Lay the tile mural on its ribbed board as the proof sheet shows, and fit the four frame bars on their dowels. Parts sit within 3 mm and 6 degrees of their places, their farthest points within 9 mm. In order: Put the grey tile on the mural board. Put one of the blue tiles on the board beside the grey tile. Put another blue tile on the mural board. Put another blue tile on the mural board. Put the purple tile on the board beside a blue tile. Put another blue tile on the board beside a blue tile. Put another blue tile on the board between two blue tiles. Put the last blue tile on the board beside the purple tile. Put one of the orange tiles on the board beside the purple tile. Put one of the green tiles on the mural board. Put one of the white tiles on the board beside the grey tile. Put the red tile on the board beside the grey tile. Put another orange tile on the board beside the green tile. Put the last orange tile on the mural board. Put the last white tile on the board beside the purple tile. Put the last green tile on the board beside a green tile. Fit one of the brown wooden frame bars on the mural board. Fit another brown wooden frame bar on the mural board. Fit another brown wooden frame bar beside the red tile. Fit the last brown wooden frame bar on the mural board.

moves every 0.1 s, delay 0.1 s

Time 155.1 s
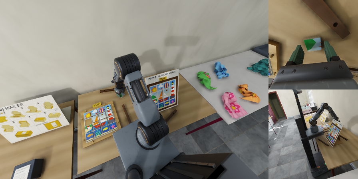C553 R467685373500600500551500586062e492565331

R500508499
R500504500
hold
hold
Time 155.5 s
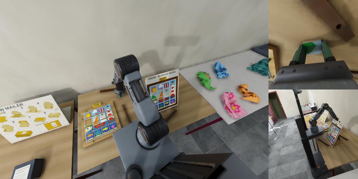C553 R467687373500600500552500585049e491567332

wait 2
R499494498500499500500
R496487495500498500500
R487478485501494500500
R477474474500489500500
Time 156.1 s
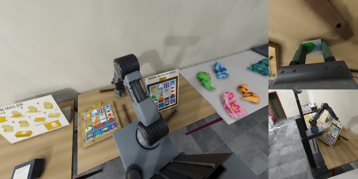C553 R466685372500600500551500586048e491565330

R467476463500485500500
R461483456500482500500
R458491453500481500500
R457497453499481500500
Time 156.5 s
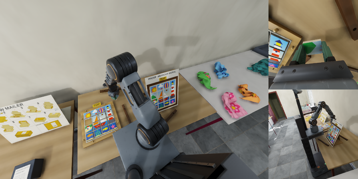C553 R454675357500600501532499595048e487557318

R457500452499480500500
R457500452499480500500
R457500452500481500500
R457501452500481501500
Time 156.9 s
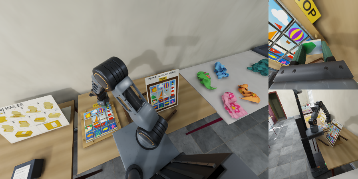C553 R436674337500600500504500600048e478556308

R457502452499480501500
R457503453499480500500
R460505456500482500500
R465506461500484500500
